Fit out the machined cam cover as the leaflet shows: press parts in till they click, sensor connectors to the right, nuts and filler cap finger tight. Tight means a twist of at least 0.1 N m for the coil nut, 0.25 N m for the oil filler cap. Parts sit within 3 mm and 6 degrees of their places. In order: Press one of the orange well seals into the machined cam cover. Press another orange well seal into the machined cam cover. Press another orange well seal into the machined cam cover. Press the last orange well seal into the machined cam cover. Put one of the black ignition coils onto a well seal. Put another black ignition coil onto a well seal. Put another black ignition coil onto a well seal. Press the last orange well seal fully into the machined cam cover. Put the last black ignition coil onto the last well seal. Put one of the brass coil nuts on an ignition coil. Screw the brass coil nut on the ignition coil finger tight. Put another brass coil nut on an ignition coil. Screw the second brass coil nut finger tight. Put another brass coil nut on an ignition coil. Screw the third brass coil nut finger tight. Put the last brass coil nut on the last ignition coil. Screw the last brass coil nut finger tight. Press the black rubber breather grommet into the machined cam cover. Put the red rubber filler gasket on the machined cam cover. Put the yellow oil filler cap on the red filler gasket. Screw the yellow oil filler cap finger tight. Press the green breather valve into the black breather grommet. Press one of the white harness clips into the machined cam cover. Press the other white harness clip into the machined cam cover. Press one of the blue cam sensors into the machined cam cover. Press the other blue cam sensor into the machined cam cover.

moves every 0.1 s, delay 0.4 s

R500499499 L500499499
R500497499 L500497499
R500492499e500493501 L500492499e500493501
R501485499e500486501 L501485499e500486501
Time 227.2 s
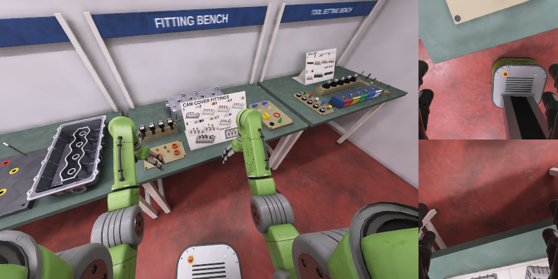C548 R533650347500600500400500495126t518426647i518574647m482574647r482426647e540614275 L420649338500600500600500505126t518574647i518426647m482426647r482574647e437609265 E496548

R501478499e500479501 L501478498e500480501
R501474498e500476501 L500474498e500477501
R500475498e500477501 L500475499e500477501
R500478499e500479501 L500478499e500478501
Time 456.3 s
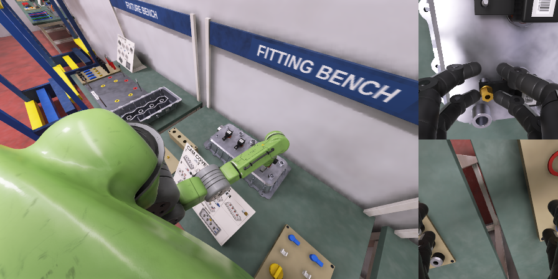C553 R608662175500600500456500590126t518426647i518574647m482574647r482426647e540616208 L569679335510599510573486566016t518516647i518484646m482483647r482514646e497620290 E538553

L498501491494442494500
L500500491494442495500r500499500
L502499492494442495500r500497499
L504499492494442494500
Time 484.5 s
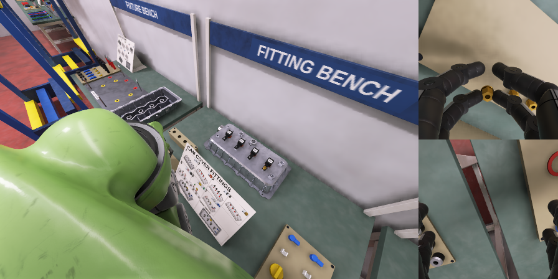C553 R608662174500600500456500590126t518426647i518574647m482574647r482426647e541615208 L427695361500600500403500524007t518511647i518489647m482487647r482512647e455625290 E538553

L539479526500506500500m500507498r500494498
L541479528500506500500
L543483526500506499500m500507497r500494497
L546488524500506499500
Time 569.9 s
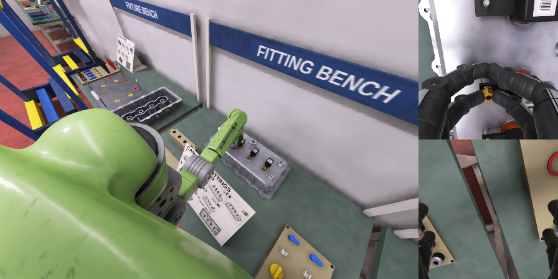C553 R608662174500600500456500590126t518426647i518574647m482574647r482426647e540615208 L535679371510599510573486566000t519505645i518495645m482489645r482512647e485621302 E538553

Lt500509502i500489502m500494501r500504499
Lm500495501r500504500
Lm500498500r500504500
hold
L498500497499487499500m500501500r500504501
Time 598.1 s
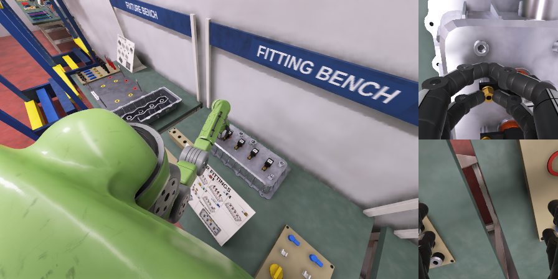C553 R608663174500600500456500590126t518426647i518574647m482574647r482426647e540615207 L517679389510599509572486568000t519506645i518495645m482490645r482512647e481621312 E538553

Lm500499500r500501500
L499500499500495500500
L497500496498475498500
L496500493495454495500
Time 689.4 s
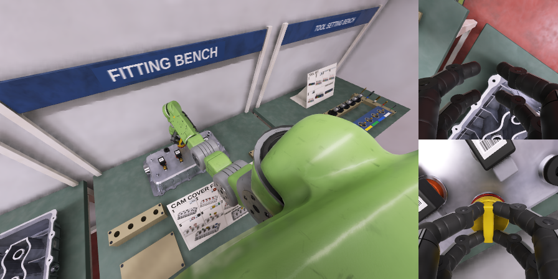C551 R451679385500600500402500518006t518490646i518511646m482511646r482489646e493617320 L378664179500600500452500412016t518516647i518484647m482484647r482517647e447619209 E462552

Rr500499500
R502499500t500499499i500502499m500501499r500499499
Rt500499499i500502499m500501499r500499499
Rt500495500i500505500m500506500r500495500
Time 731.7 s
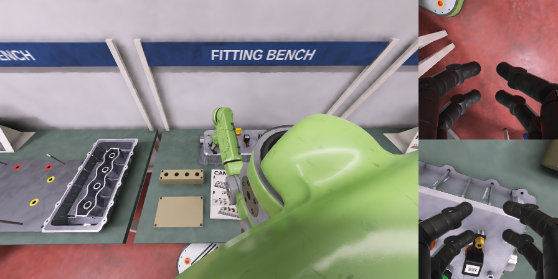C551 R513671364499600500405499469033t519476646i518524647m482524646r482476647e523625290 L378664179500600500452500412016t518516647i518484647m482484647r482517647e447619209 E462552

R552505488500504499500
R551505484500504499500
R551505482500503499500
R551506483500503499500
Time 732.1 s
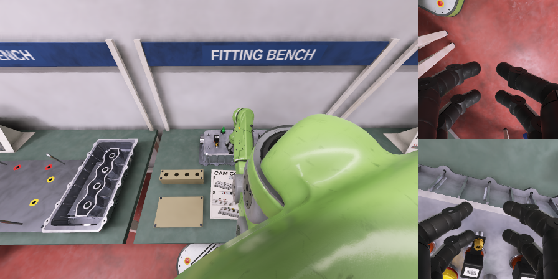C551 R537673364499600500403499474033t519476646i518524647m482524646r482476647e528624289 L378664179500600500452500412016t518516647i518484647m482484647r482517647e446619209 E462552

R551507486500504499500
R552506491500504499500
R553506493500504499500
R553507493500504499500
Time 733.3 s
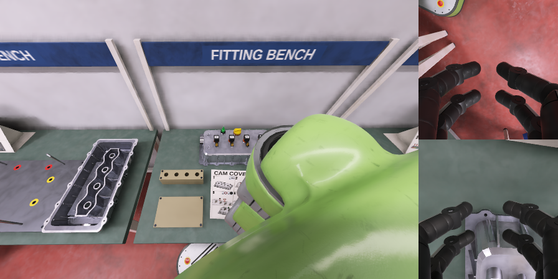C551 R605682347499600500400499491033t519476646i518524647m482524646r482476647e549624293 L378664179500600500452500412016t518516647i518484647m482484647r482517647e446619209 E462552

R546508475501504499500
R545507473500504499500
R543507473500503499500
R540507474500503498500
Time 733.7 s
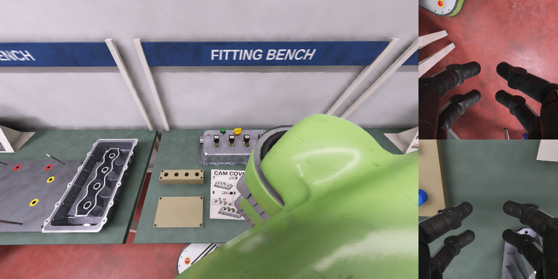C551 R626685338499600500400499496033t519476646i518524647m482524646r482476647e562621295 L378664179500600500452500412016t518516647i518484647m482484647r482517647e446619209 E462552

R532505479500503498500
R522503486
R511501493500501499500
hold
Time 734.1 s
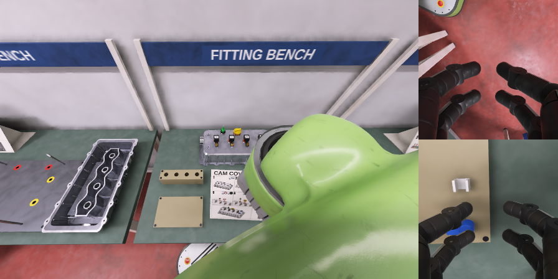C551 R646689327499600500400499501033t519476646i518524647m482524646r482476647e576617294 L378664179500600500452500412016t518516647i518484647m482484647r482517647e446619209 E462552

hold
hold
R499499500
hold
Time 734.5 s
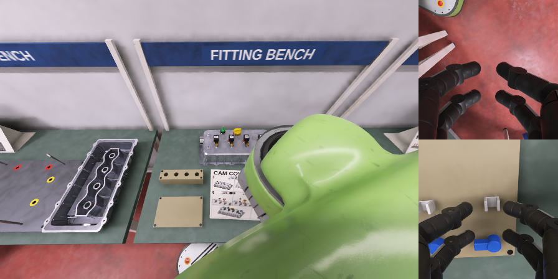C551 R654691321499600500400499504033t519476646i518524647m482524646r482476647e584613293 L377664179500600500452500412016t518516647i518484647m482484647r482517647e445619209 E462552

R499500500
R498501500
hold
R498500500
hold
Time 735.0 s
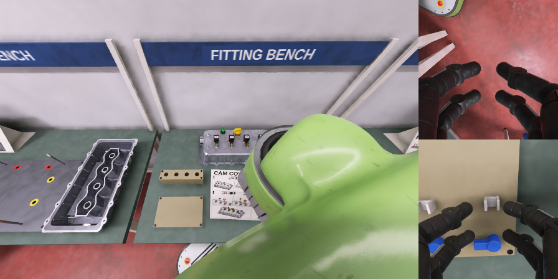C551 R654691321500600500400500504033t519476646i518524647m482524646r482476647e584613292 L378664179500600500452500412016t518516647i518484647m482484647r482517647e446619209 E462552

hold
R498505502500499500500
R497512505
R497516506500499500500
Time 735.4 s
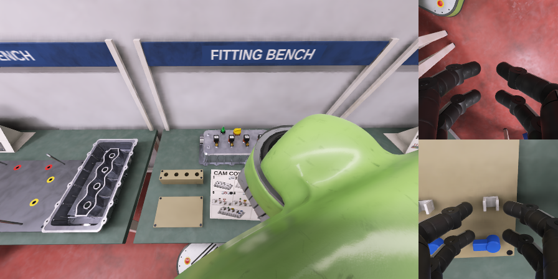C551 R653691321500600500400500504033t519476646i518524647m482524646r482476647e583614292 L378664179500600500452500412016t518516647i518484647m482484647r482517647e446619209 E462552

R498517504
R498514502500499499500
R499509500
R499504499
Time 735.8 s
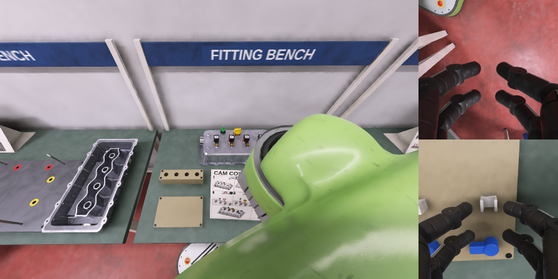C551 R653695323500600500400500503033t519476646i518524647m482524646r482476647e584614293 L378664179500600500452500412016t518516647i518484647m482484647r482517647e446619209 E462552

R499500499501500500500
hold
Rt500502500i500497500m500498500r500503500
Rt500508500i500495500m500492500r500508500
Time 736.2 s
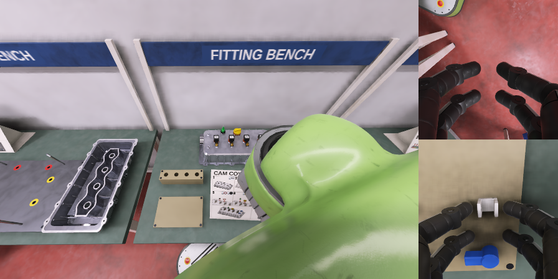C551 R652701324500600500400500502033t519476646i518524647m482524646r482476647e585615294 L378664179500600500452500412016t518516647i518484647m482484647r482517647e446619209 E462552

Rt500510500i500495500m500490500r500505500
Rt500505500i500495500m500495500r500505500
Rt500503500i500495500m500496500r500505500
Rt500504498i500493498m500494498r500506498
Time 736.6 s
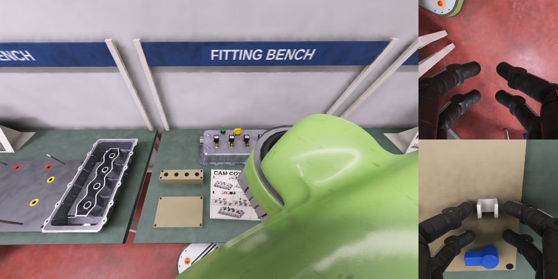C551 R652701324500600500400500502030t519477646i518523647m482523646r482477647e585615294 L378664179500600500452500412016t518516647i518484647m482484647r482517647e446619209 E462552

Rt500514494i500481492m500482492r500518492
Rt500522490i500471485m500473486r500526486
Rt500520491i500472486m500479489r500520489
R499495500i500473488m500485493r500515493
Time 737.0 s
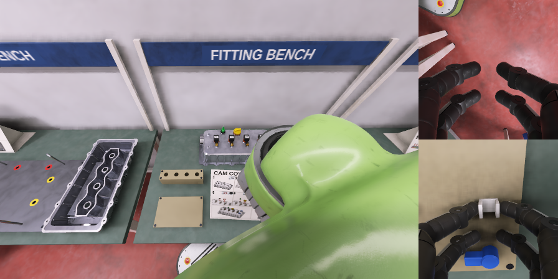C551 R652701324500600500400500502020t519483647i518519647m482516647r482484647e585615294 L378664179500600500452500412016t518516647i518484647m482484647r482517647e446619209 E462552

R499490500t500517492i500475489m500487494r500513494
R499486500t500516493i500477490m500488495r500511495
R499484499t500515494i500478491m500490495r500510496
R499484499t500514495i500480492m500491496r500509497
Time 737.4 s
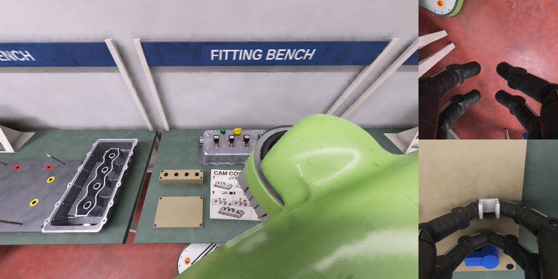C551 R652701324500600500400500502016t519485646i518517646m482505642r482494642e585615294 L378664179500600500452500412016t518516647i518484647m482484647r482517647e446619209 E462552

R499486500t500513495i500481493m500492497r500508497
R499492500t500512495i500483493m500494497r500506497
Rt500511496i500485495m500496498r500504498
R499500499t500509497i500487496m500498499r500502499
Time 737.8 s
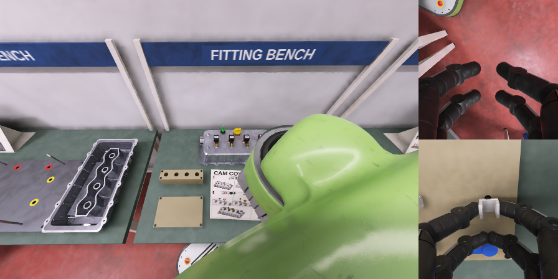C551 R653695324500600500400500502016t519485646i518517646m482505643r482493643e583615294 L378664179500600500452500412016t518516647i518484647m482484647r482517647e446619209 E462552

Rt500508497i500488496m500499499r500501499
Ri500489496m500499500r500501500
Rt500507497i500490496m500501500r500499500
hold
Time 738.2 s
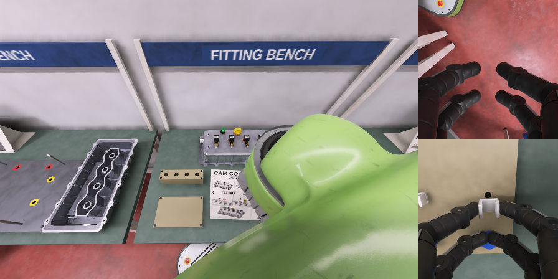C551 R652692324500600500400500502017t519485647i518518647m482505643r482493643e583614294 L378664179500600500452500412016t518516647i518484647m482484647r482517647e446619209 E462552

R499499499i500491497
Rt500508497i500489496m500498499r500502499
Rt500510496i500486495m500495498r500505498
Rt500511496i500484495m500494498r500506498
Ri500484494
R493497503t500510496i500485494m500496498r500504498
R483495508t500509497i500486495m500497499r500503499
R471493514t500508497i500488496m500498499r500501499
R460491521m500499500r500501500e470509502
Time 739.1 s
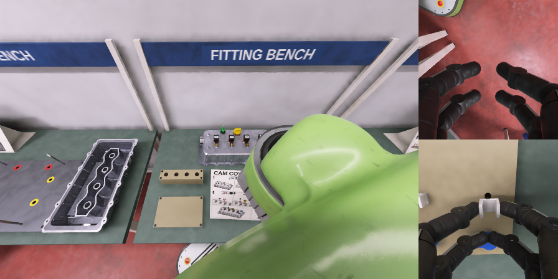C551 R652692324500600500400500502017t519485646i518518647m482506643r482493643e583614293 L378664179500600500452500412016t518516647i518484647m482484647r482517647e446619209 E462552

R454490525t500507497i500490497m500500499r500501500
R452490525m500501500r500500501
R451490526
R451490526m500499500r500501499
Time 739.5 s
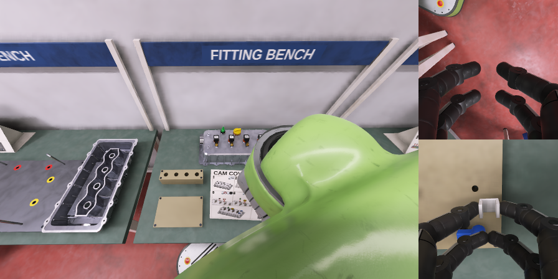C551 R645691327500600500400500502017t519485647i518518647m482506643r482493643e576618294 L377664179500600500452500412016t518516647i518484647m482484647r482517647e445619209 E462552

R452490525t500508497i500488496m500498499
R452491525
R452491526500499501500m500498499r500502499
R451491526t500509497i500487495m500497499r500503499
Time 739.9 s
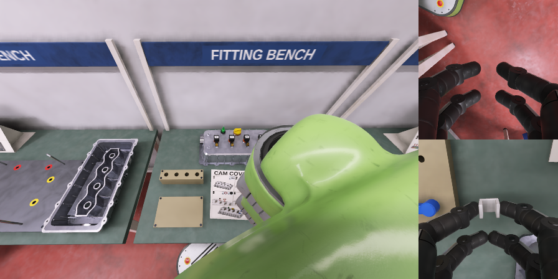C551 R626686339501600500400501502018t519485646i518518647m482507643r482492644e562622294 L378664179500600499452500412016t518516647i518484647m482484647r482517647e446620209 E462552

R451491526i500486495
R452492525t500509496m500497499
R452492525i500487495
R452491526t500508497i500488496m500498500r500502500
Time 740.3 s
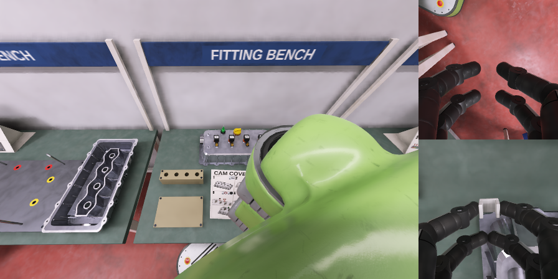C551 R605682351501600500400501501018t519485646i518518647m482506643r482492643e551624295 L378664179500600499452500412016t518516647i518484647m482484647r482517647e446620209 E462552

R452490526r500502499
R453491525t500509497i500487496m500497499r500503499
R453491525m500498499e488493513
R452491525t500508497i500488496m500499499r500501499
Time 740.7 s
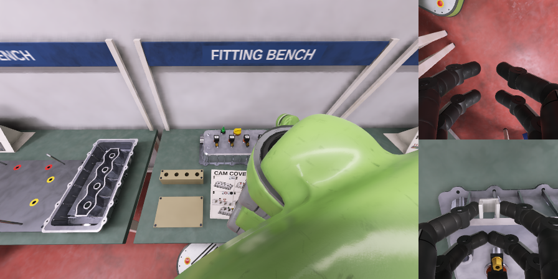C551 R584679362501600500400501501017t519485646i518518647m482506643r482492643e543624297 L378664179500600499452500412016t518516647i518484647m482484647r482517647e446620209 E462552

R452490525t500507497i500489496
R452491524500499501500i500490497m500501500r500499500
R453490525t500506498
R453491525t500508497i500489496m500499499r500501499
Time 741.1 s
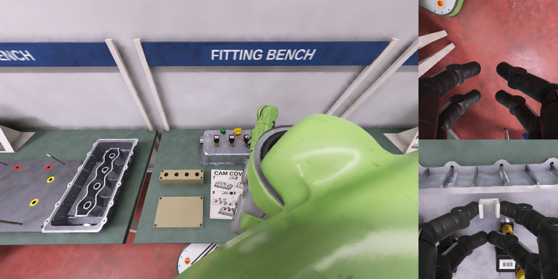C551 R563675374501600500400501501017t519485647i518518647m482506643r482492644e537622302 L378664179500600499452500412016t518516647i518484647m482484647r482517647e446619209 E462552

R452492525t500509497i500487496m500497499r500503499
R452495525
R452498525t500510496i500486495m500496499r500504499
R453499524t500509496i500487495m500497499r500503499
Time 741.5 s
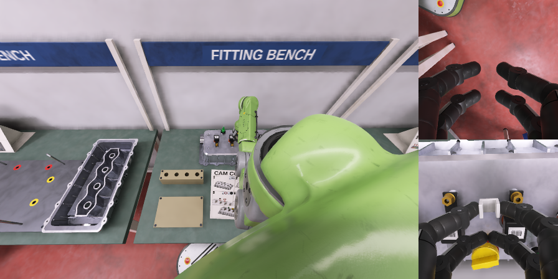C551 R542671386501600499400501500018t519485646i518518647m482507643r482491644e532619311 L378664179500600500452500412016t518516647i518484647m482484647r482517647e446619209 E462552

R453502524t500508497i500488496m500499500r500501500
R455507524t500507497i500489496m500500499
R461509521m500501500r500499500
R471508515t500506498i500490497
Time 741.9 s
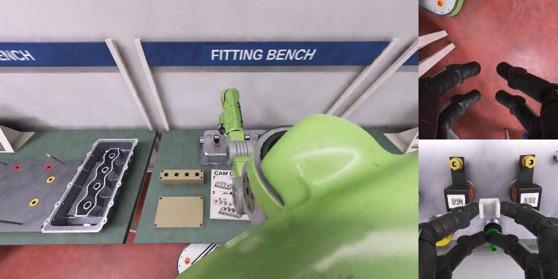C551 R520669398501600499400501500017t519485647i518518647m482506643r482492643e524615322 L378664179500600500452500412016t518516647i518484647m482484647r482517647e446619208 E462552

R483505508t500507497i500489496m500499500r500501499
R495502503t500509497i500487496m500497499r500503499
R500500500i500487495r500504498
Rt500510496m500497498
